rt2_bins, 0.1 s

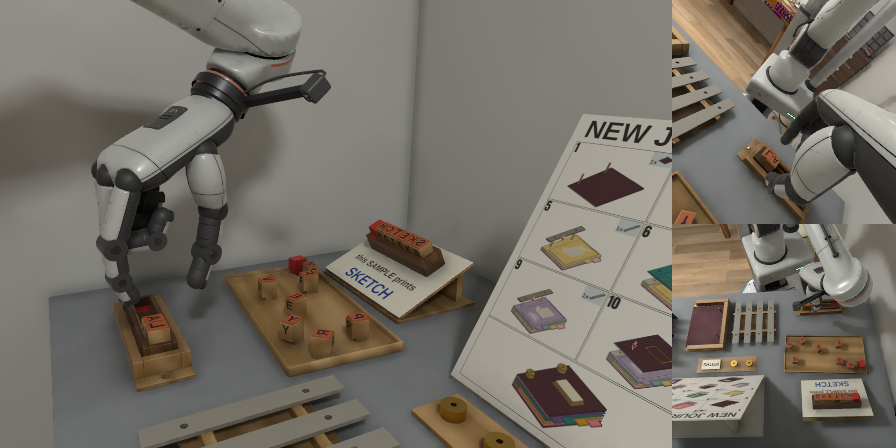R 485 26 90, -5 0 -100, -100 4 5, 33, tips 21 29 176, 21 104 178, 9 62 105, -14 58 90, -30 54 83. Base. Camera 223 -442 295, 72 64 -27, 66 -75 2

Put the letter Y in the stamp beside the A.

0 132 125 128 127 128 162 193 128 128 128 128 128 128 128 128 128 128 128 128 128 128 128 128 128 128
